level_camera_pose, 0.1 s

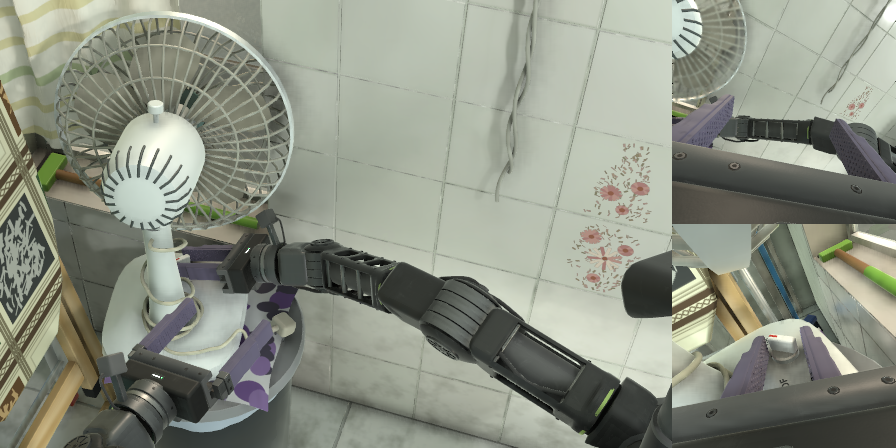R -230 1455 1221, -91 31 27, 35 21 92, 38. L -121 1140 859, 50 7 86, 84 -25 -47, 110. Camera 1928, 1 74 67, 100 -2 0
R442864555409531527535521592038 L470785465550507586584475453110

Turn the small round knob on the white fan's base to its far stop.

R443864555406529517523521595024
